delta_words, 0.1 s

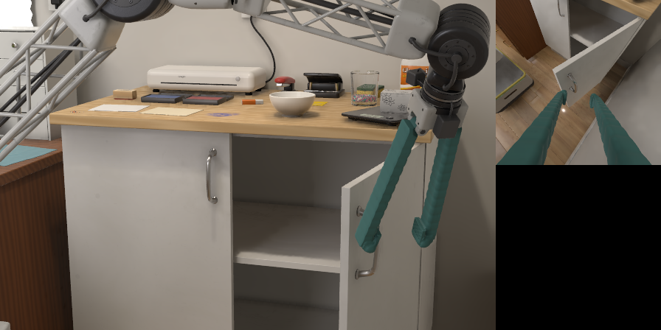R 268 453 1388, -12 89 44, 96 0 26, 83. Camera 717, 0 22 97, 100 1 0

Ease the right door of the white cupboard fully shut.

R left 8 down 22 away 17 ccw 2 close 36
